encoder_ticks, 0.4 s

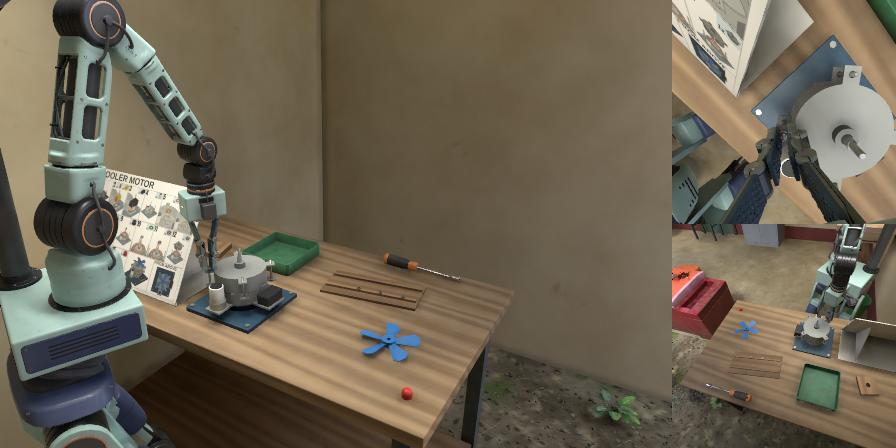R joints -31 11 -8 137 3 32 113, 318 125 133, -1 0 -100, 100 -5 -1, 9. Torso joints 392. Base. Camera -111 -1040 742, 52 76 -39, 82 -57 0
1699,2176,1959,3611,2088,2409,3335,9,392,0,0,2048

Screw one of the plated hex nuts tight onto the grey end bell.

1650,2177,1907,3613,2109,2408,3629,24,392,0,0,2048
